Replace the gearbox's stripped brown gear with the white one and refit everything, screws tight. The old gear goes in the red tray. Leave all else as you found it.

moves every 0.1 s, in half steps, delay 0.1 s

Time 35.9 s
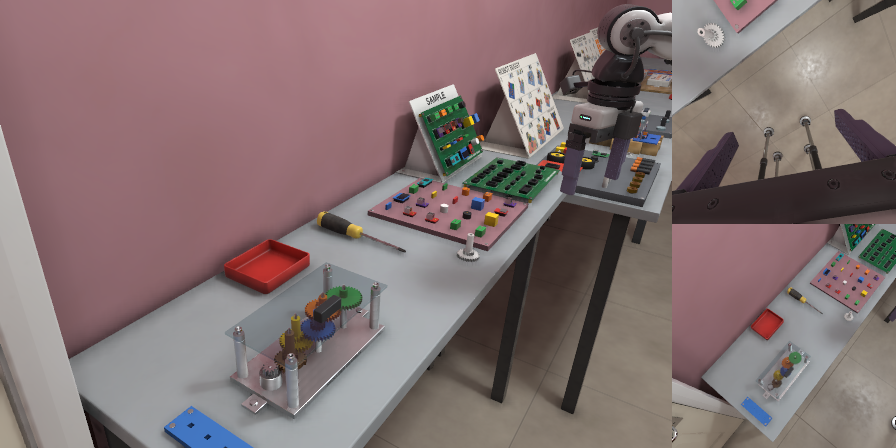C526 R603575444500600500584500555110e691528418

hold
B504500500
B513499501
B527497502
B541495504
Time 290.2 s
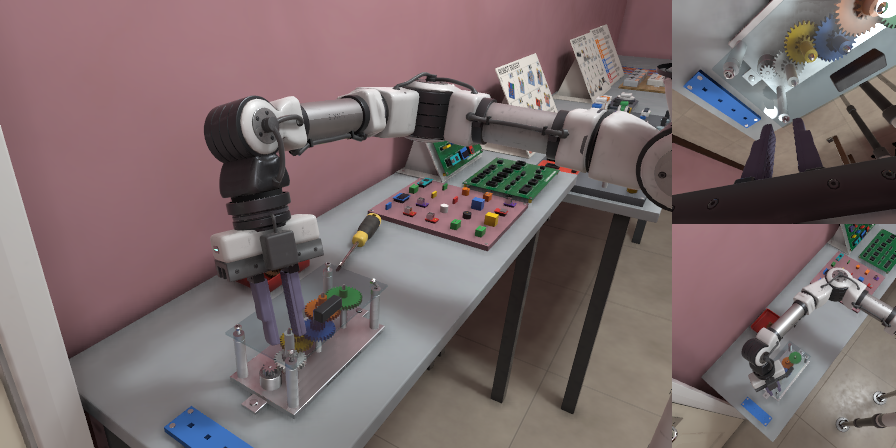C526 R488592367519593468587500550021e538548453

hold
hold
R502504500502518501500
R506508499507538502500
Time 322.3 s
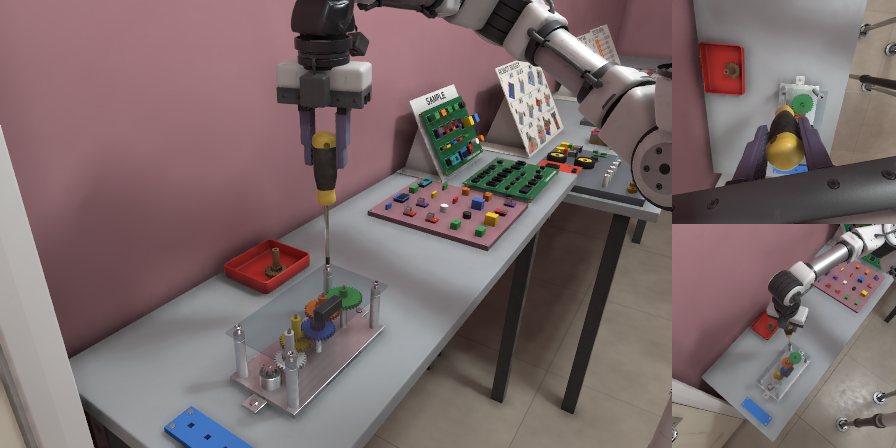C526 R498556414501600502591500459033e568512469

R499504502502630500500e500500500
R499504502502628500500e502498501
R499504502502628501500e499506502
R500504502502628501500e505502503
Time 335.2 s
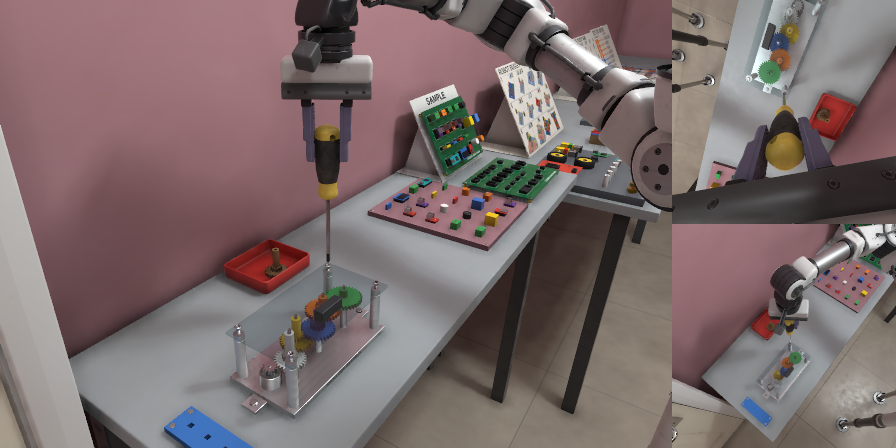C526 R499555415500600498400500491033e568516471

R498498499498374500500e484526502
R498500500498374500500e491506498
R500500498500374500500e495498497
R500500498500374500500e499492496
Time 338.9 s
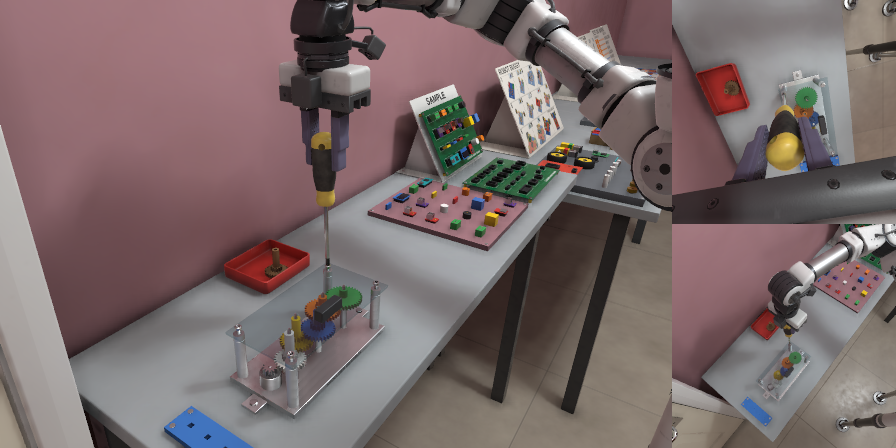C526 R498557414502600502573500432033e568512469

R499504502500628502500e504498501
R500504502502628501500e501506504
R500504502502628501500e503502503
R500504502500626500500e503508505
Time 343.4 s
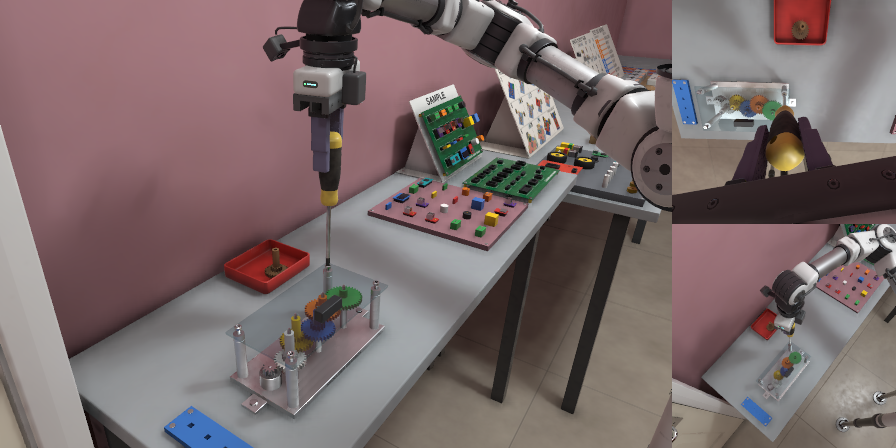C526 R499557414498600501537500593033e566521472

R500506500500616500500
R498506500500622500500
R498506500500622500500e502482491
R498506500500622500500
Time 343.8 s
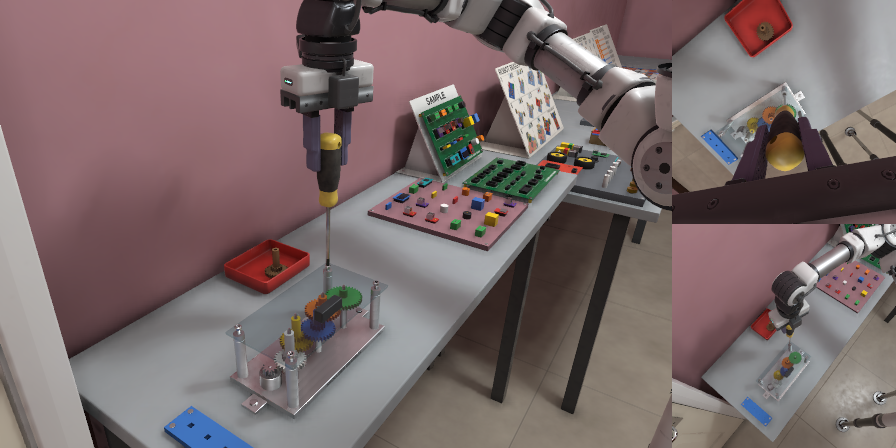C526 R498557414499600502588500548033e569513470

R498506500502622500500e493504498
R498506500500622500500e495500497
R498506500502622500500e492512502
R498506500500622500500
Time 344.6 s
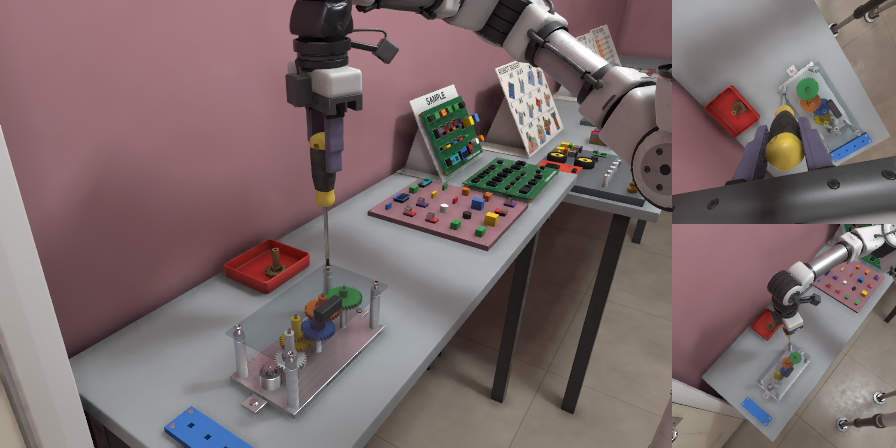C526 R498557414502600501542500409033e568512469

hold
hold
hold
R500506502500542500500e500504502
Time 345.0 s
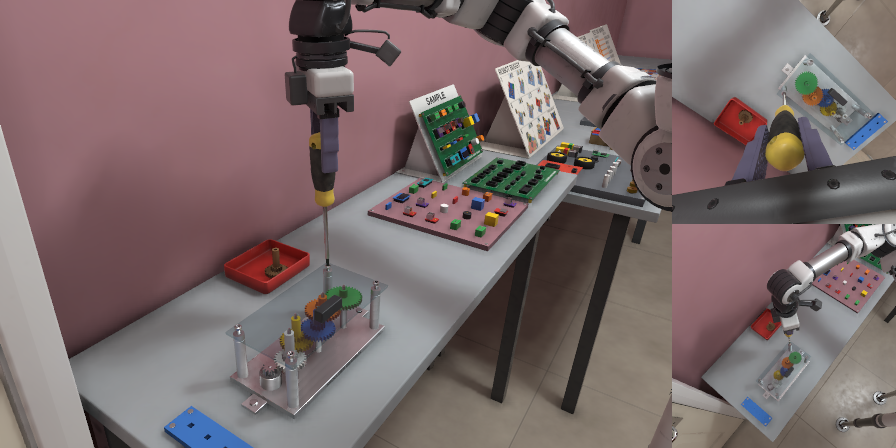C526 R498557414502600500529500404033e568512469

R500506502502580500500e503504503
R500506502502604500500e501508506
R500506502502600500500e501508506
R500506502500568500500
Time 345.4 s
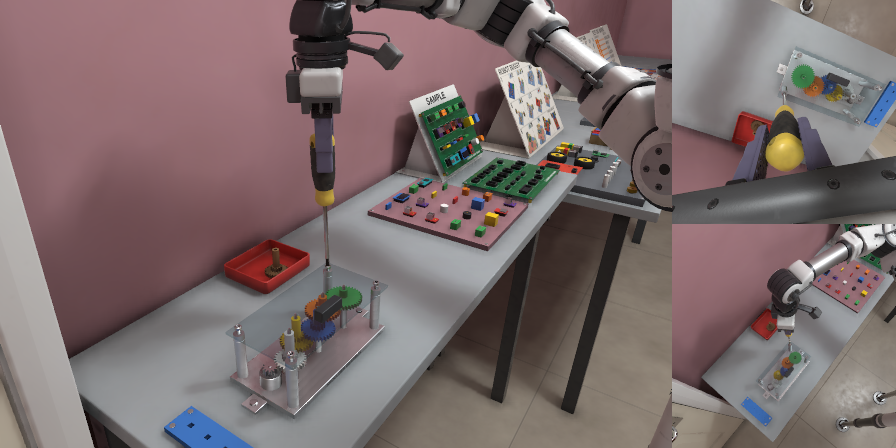C526 R498557414502600500488500401032e568513470

R500506502500532500500
hold
hold
R500506500502530500500
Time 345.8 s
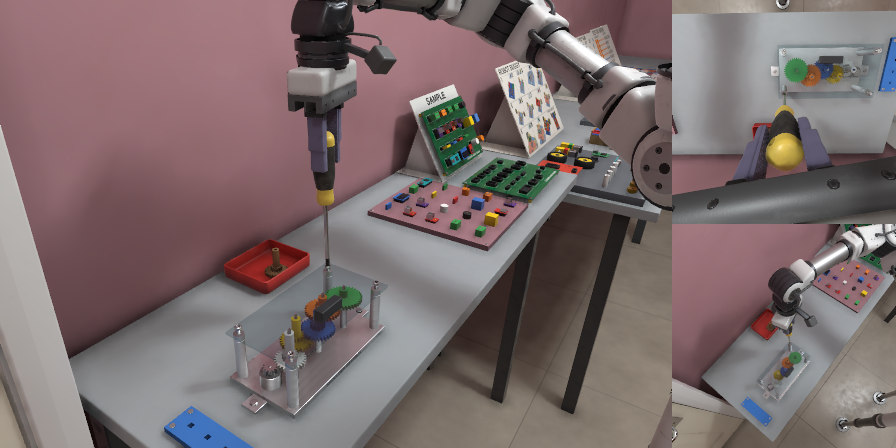C526 R498557415502600499460499408032e569513470

R500506500502556500500e500502500
R500506502502572500500e499510504
R500506502500570498500
R500506502500548498500
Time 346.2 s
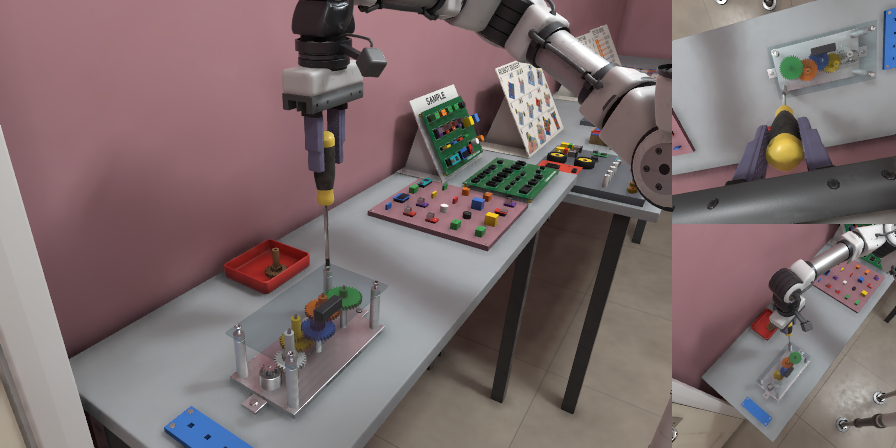C526 R498557414501600499437500422033e569514470

hold
R500506500500510500500
hold
hold
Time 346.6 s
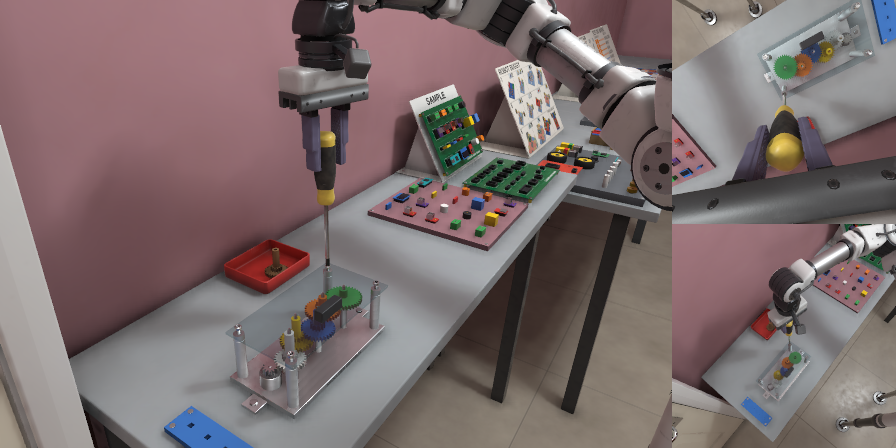C526 R498557415501600498424500435033e569513470

R499496502500496500500
R498486500500480498500
R498476499500440500500
R498470492500402500500
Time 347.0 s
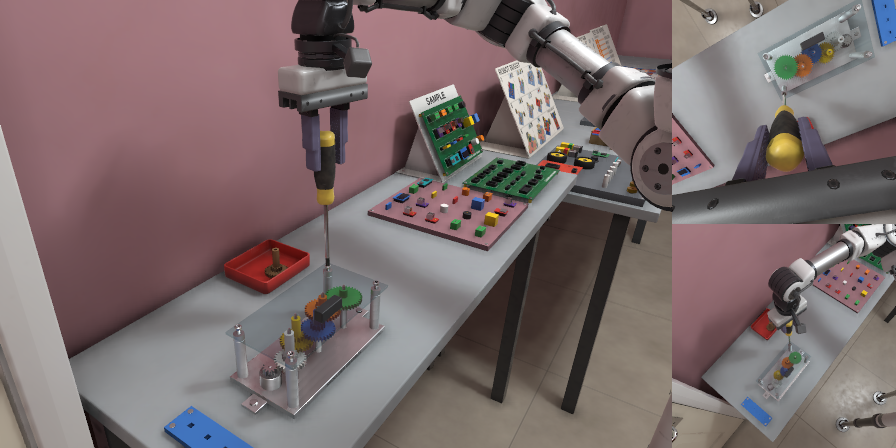C526 R498556415502600498427500432033e569513470

R498474482500380500500
R493478473500378500500e458532488
R492486459500376500500e458520480
R490494451500376500500e463504474
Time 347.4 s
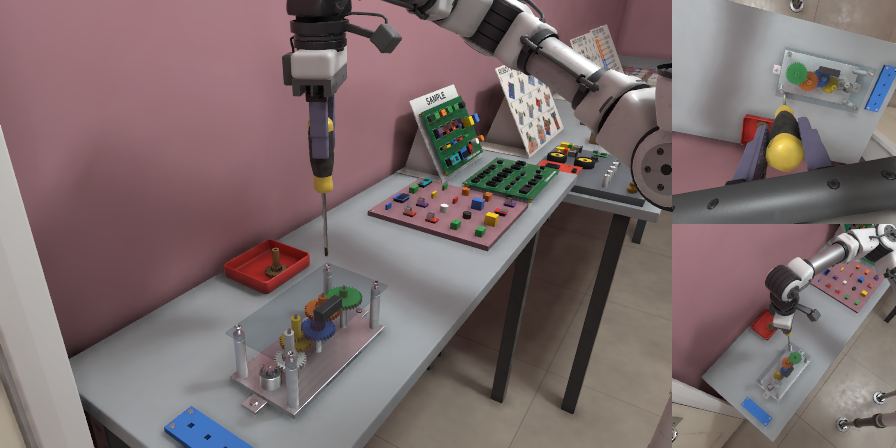C526 R497551412502600500492500400033e563517469

R488500445500376500500e460504471
R487500441498376500500e463494468
R488500437498376499500e463498466
R488500437500376500500e458506463
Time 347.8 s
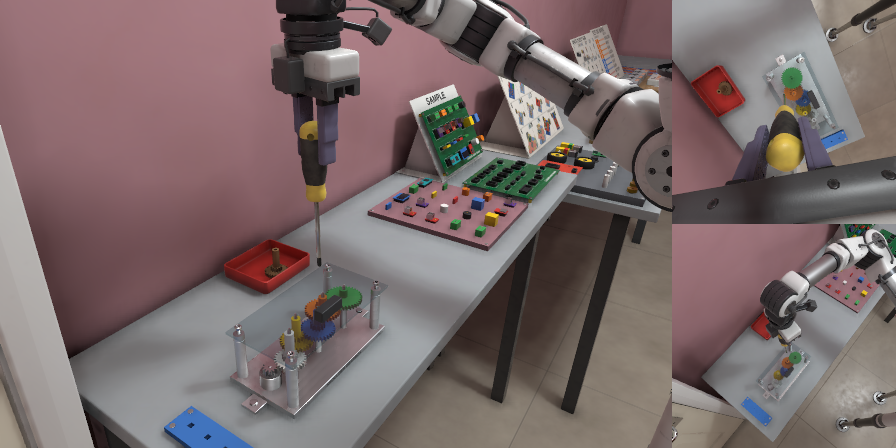C526 R495550401501600502570500429033e555518463

R488500435498376500500e462498462
R488500435498376500500e463498462
R488498435500376500500e461504458
R488500437500376500500e467500459
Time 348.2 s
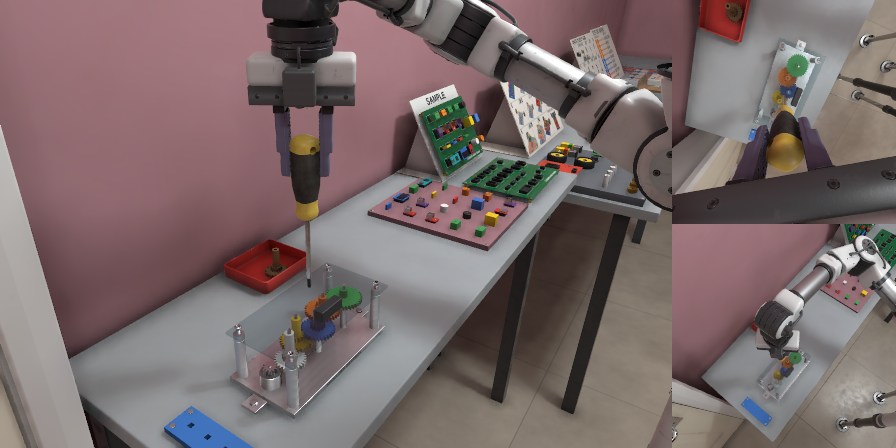C526 R493550388500600502600500506033e547518456

R487500439500376498500e469500460
R489500441498376499500e467508461
R490500445498376500500e472502464
R489502449498376500500e477502465
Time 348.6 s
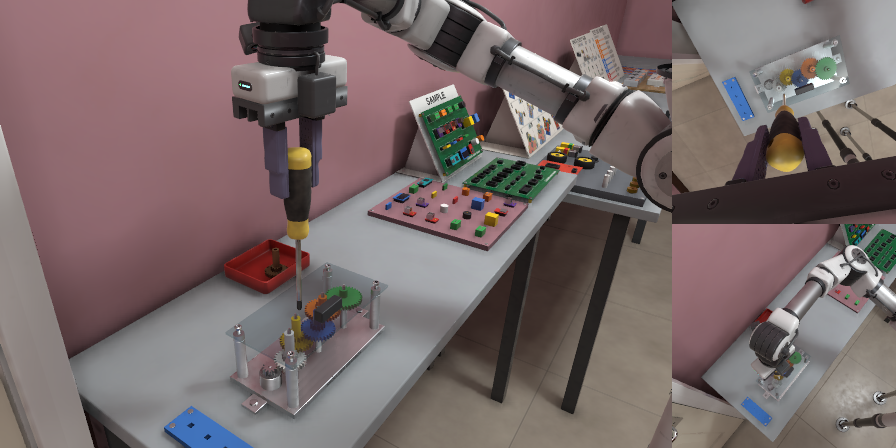C526 R491550376499600501560500580033e540519447

R491504455500376500500e475512467
R492510461500376500500e483504473
R494516475500376500500e488508486
R497520488500384500500
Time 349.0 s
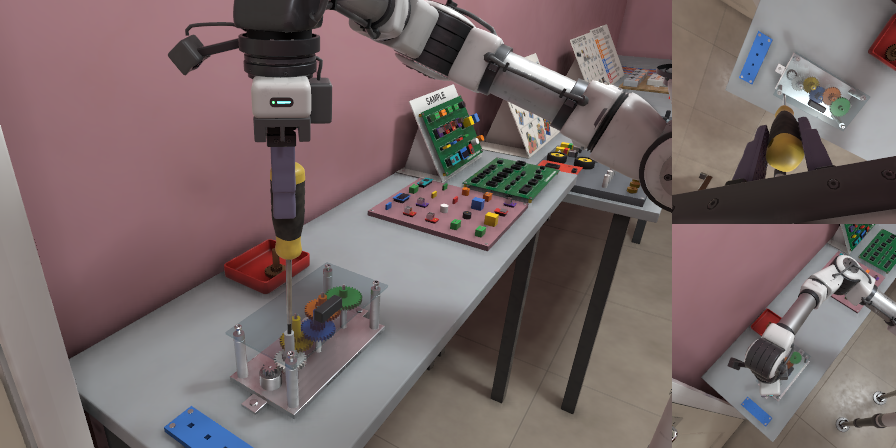C526 R489551366498600500479500598033e536520441

R499516496498424500500
R500508498500468500500
R500500500500494500500
hold
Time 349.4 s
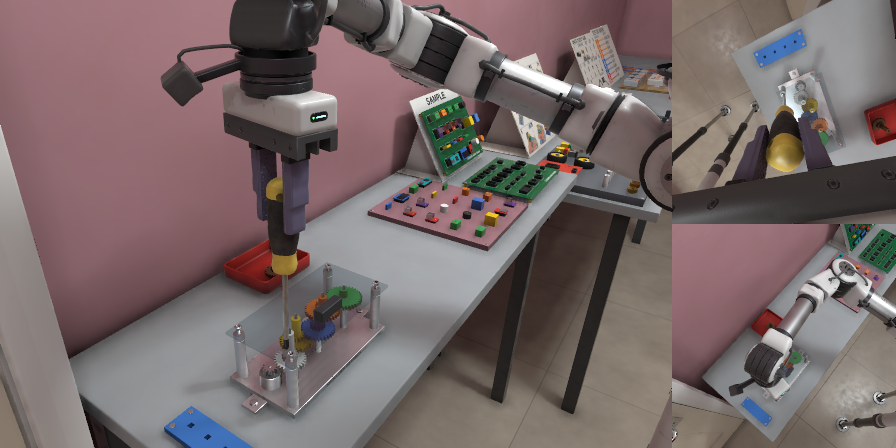C526 R488554365498600498431500573033e534523440

hold
R504500499
R508502498
R506504499
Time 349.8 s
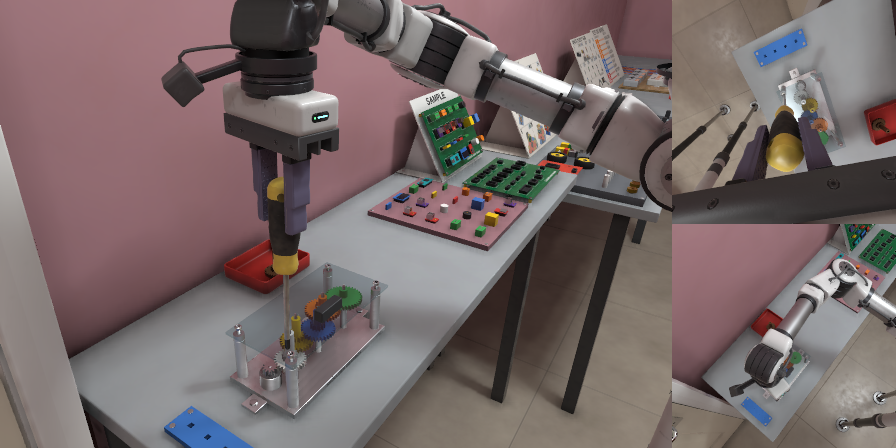C526 R489554365498600498431500572033e534523440

R502506500
R500508500
R500510500500508500500
R500506500500548500500
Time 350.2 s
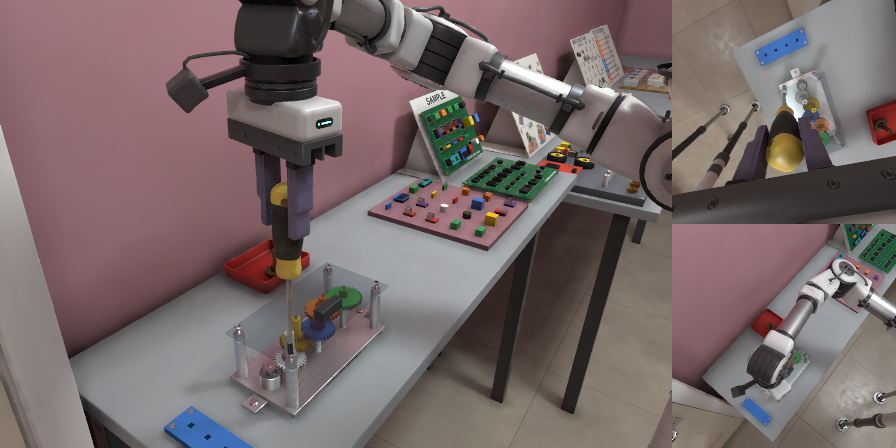C526 R489556364498600498431500572033e534524441

R500502498500592500500
R500502498502620500500
R500504498500626500500
R500504498500626500500
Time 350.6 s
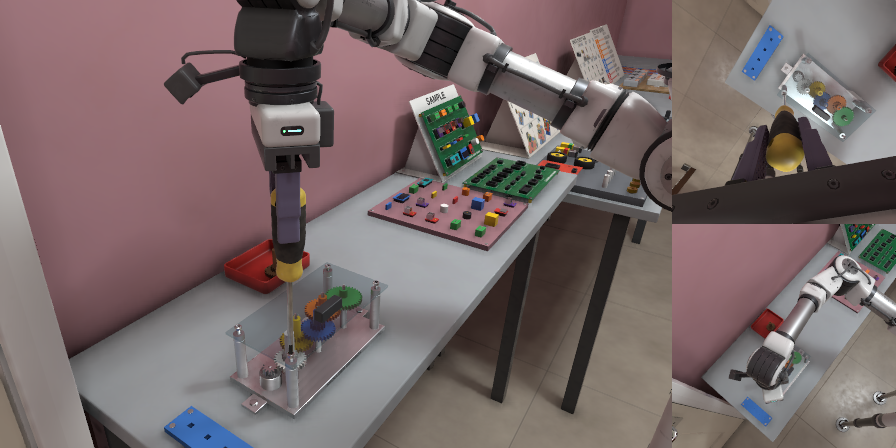C526 R489556364498600500487500599033e535520441

R500502498500626500500
R500502498502626500500
R498502499500626500500e504484493
R498502499500626502500e503490495
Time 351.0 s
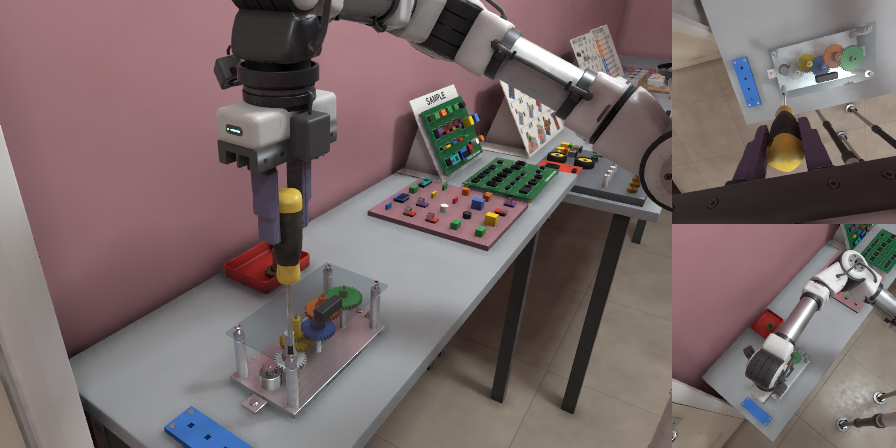C526 R489556364499600502567500574033e538513439

R498502499500626502500e500500498
R498502499500626502500e500498498
R498502500500626502500
R498502500500626502500e500500500
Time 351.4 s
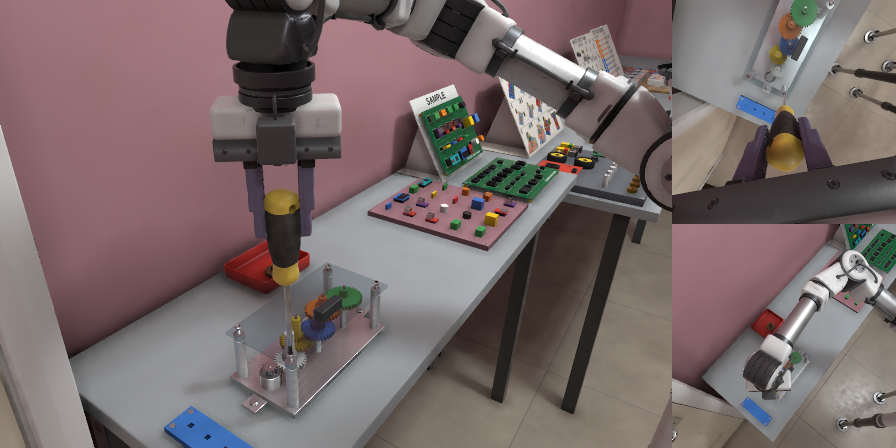C526 R489556364500600502600500496033e538512438

R498502500500626502500e500502500
R498502500500626502500e494512501
R499502502500628502500
R499502502500628502500e500506506
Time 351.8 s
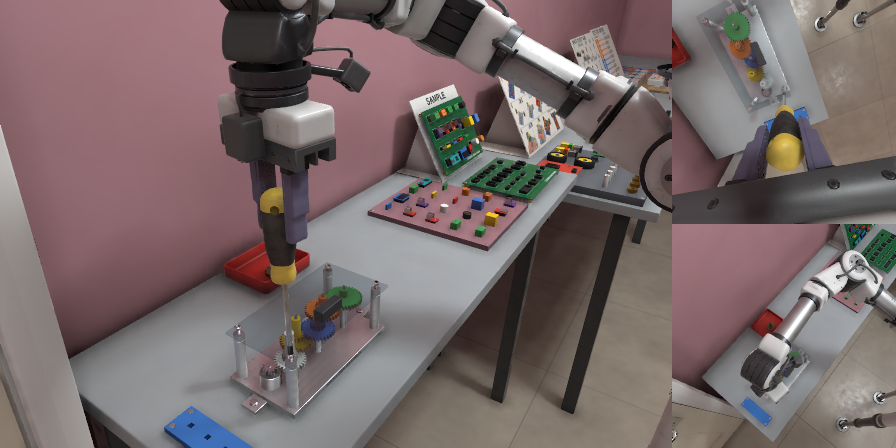C526 R489556364502600501562500421033e538512438

R499502502500626502500e501502504
R499502502502626501500e497510505
R499502502502626501500e503498505
R500502502502626501500e501506506
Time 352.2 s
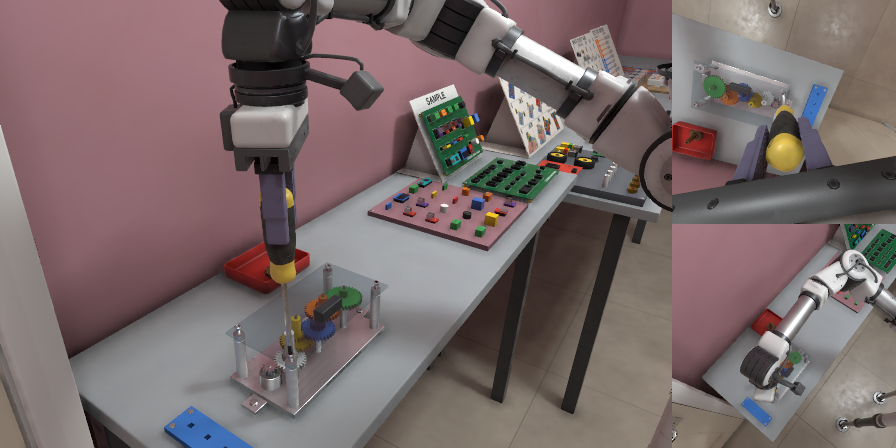C526 R489556364502600499479500402033e538513439

R500502502502626501500e505498505
R500502502502626501500e502506508
R500502502500626500500e506496509
R500502502502626500500
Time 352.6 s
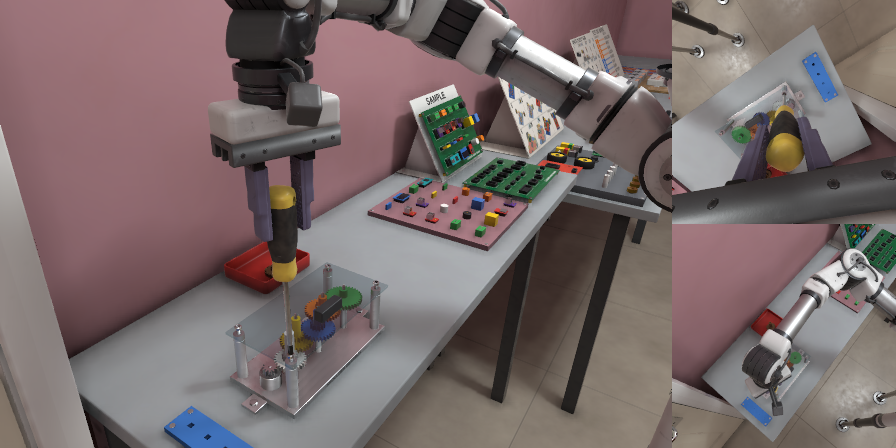C526 R489556365501600498412500452033e539513440

R502502500502620500500e513478501
R502502500502578501500
R500502500502534500500
R500502500500506500500
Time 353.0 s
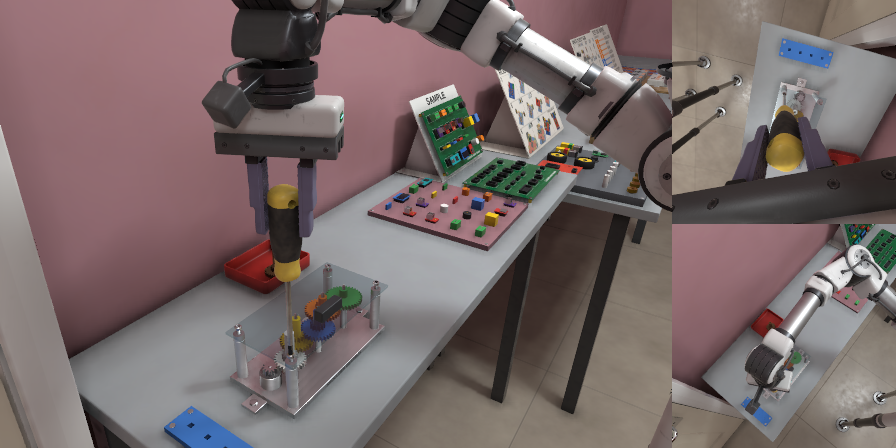C526 R489556365499600498402500517033e541510441

R500502500
hold
R498498500500496500500
R498490500500490500500e496506499
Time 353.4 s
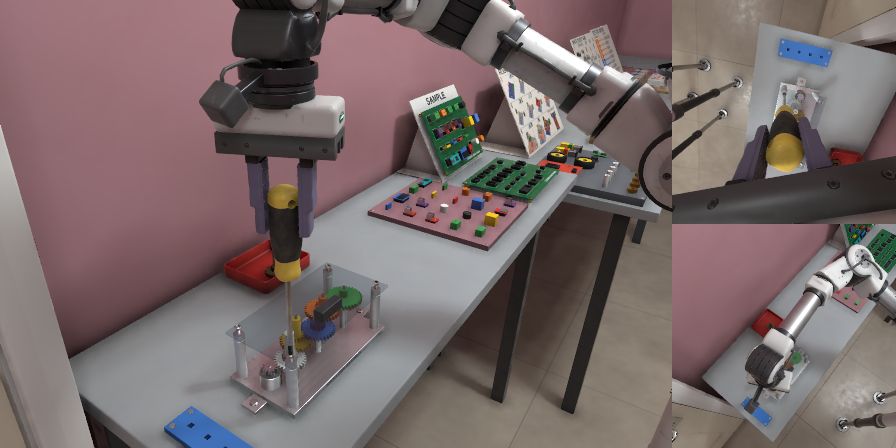C526 R489556365499600498402500519033e541509441

R500486500500462500500e491514498
R500490498500420500500e485526498
R498496499500388500500e481534497
R498498499500376500500
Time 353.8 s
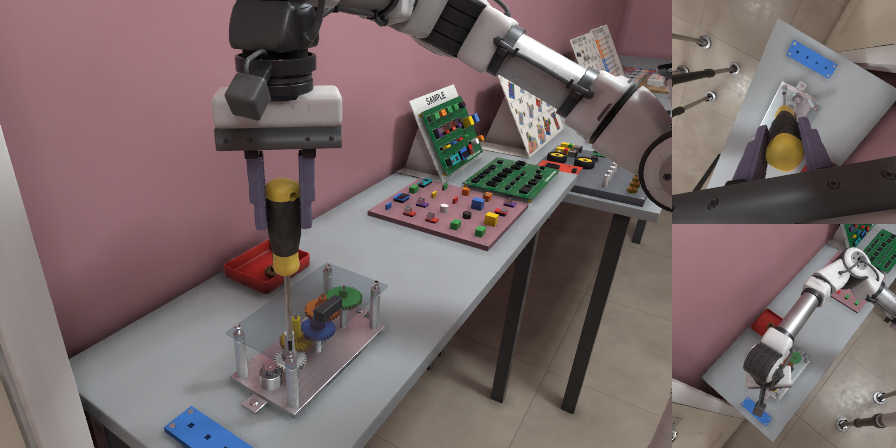C526 R489555365500600498402500482033e539512440

R498500500500374500500
R500500500500374498500
R500500498500374498500
R500500498500374500500e492510494
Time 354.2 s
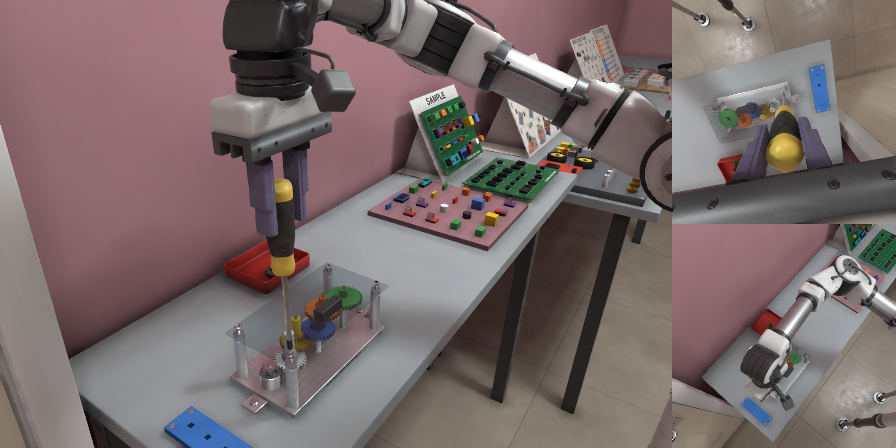C526 R489554365502600499450500414033e536519439

R500500500498374500500
R500498500498374500500e497500495
R500500498498374499500e501494496
R500500498500374500500
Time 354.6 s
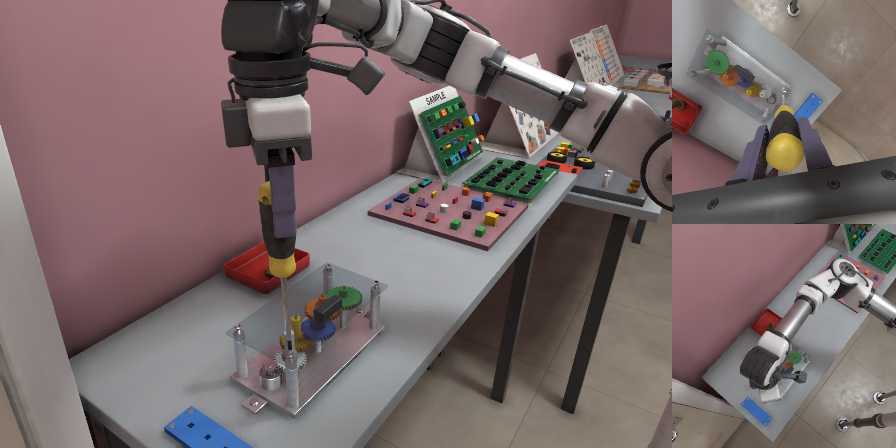C526 R489554364502600500523500403033e534521439

R501498498500374500500e501494498
R501500498500374500500e500498500
R500500500500374498500e500500500
R502500500498374499500e503496503
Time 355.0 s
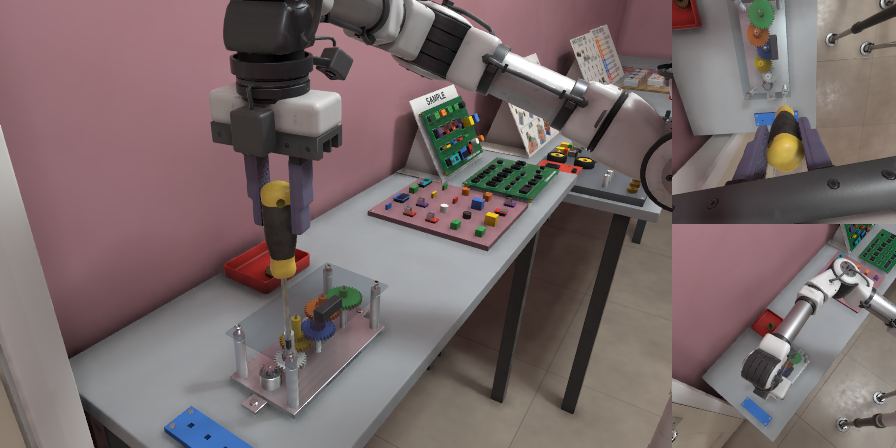C526 R489554364500600502594501465033e534520438

R502500500498374499500
R502498500500374500500e501502504
R500500500500374500500e503500505
R500500502500374498500
